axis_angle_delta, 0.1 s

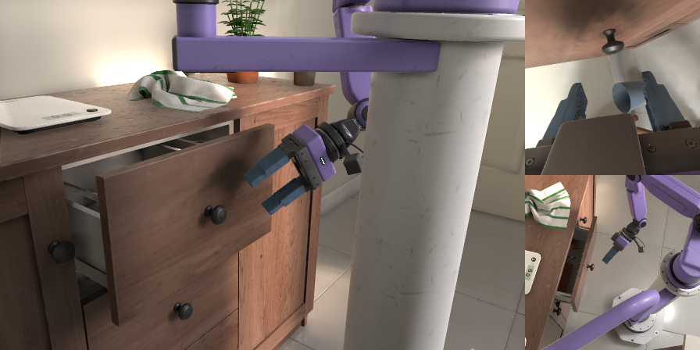R 255 123 703, -17 82 -54, 36 -46 -81, 66. Camera -417 238 980, 93 -16 -34, -16 -99 2

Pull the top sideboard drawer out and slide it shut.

position: 0.0 0.8 -1.8; rotation: 0.93 -0.01 0.37 5.4
